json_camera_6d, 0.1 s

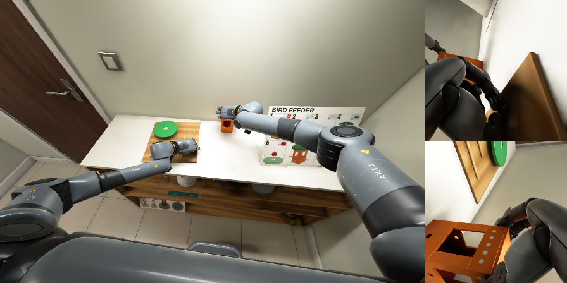R 83 -143 846, 10 -12 99, -99 -10 9, 66, tips 16 3 125, 27 86 125, 6 86 125, -16 82 121. L -112 38 836, 5 6 100, -96 27 4, 0, tips 17 -35 108, 24 -53 109, 6 -44 75, -13 -40 67. Head 7 52. Camera 692, 0 -62 -78
{"right": {"position": [0.083, -0.143, 0.846], "rotation": [-0.091, 0.987, 0.130, -0.991, -0.103, 0.085], "gripper": 0.066, "thumb": [0.016, 0.003, 0.125], "index": [0.027, 0.086, 0.125], "middle": [0.006, 0.086, 0.125], "ring": [-0.016, 0.082, 0.121]}, "left": {"position": [-0.112, 0.038, 0.836], "rotation": [0.271, 0.960, -0.069, -0.961, 0.274, 0.037], "gripper": 0.000, "thumb": [0.017, -0.035, 0.108], "index": [0.024, -0.053, 0.109], "middle": [0.006, -0.044, 0.075], "ring": [-0.013, -0.040, 0.067]}, "head": [0.122, 0.900]}

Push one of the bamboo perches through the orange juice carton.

{"right": {"position": [0.083, -0.143, 0.846], "rotation": [-0.090, 0.988, 0.129, -0.991, -0.102, 0.086], "gripper": 0.051, "thumb": [0.018, 0.020, 0.125], "index": [0.026, 0.074, 0.124], "middle": [0.006, 0.080, 0.124], "ring": [-0.016, 0.082, 0.121]}, "left": {"position": [-0.114, 0.040, 0.838], "rotation": [0.271, 0.960, -0.070, -0.961, 0.274, 0.035], "gripper": 0.000, "thumb": [0.018, -0.038, 0.106], "index": [0.024, -0.050, 0.108], "middle": [0.006, -0.044, 0.072], "ring": [-0.013, -0.040, 0.064]}, "head": [0.121, 0.900]}
